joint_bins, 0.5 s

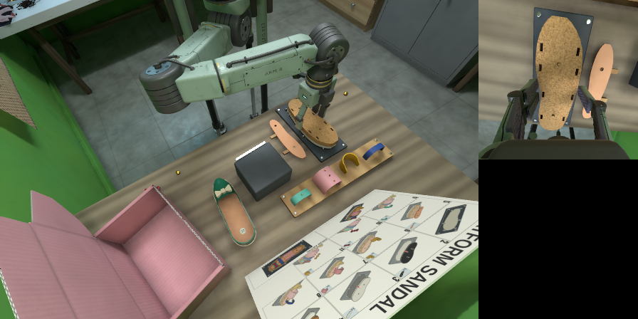R joints 40 101 -78 130 106 -92 68, 544 158 853, 1 0 -100, 38 -92 1, 71. Torso joints 582. Base. Camera 945 -100 1441, -48 2 -88, 24 96 -11

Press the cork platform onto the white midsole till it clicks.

128 129 133 126 133 125 127 161 128 128 128 128
